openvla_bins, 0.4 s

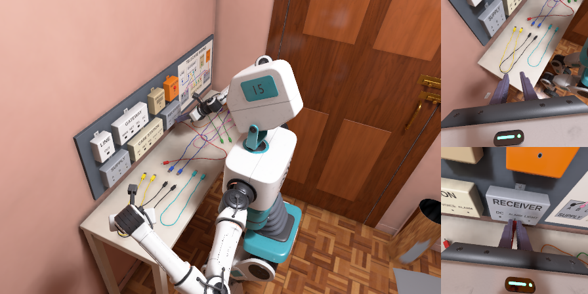R -224 -152 1659, -75 22 62, 41 -58 70, 12. L -286 246 1038, -20 23 95, 97 -13 23, 31. Base. Camera 1117, 6 -75 -66

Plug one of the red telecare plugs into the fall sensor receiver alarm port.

125 127 128 128 128 128 0 128 128 128 128 128 128 62 128 128 128
